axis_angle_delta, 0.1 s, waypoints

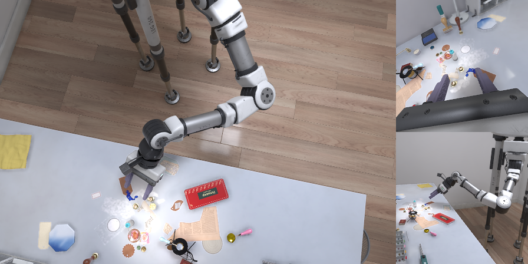R 533 -527 80, 30 -73 -62, -94 -34 -5, 60. Camera 635 -348 893, -15 11 -98, 63 77 -1

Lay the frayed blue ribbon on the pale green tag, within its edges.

position: -0.6 -5.0 -3.3; rotation: -0.93 0.25 0.26 5.2
